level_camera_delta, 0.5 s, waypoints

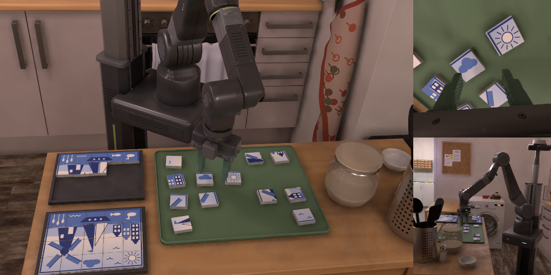R 59 770 880, -1 100 4, 89 3 -45, 54. Base. Camera 825, 3 60 80, 100 -6 0

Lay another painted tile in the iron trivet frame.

R685507476496430497500 B500500500
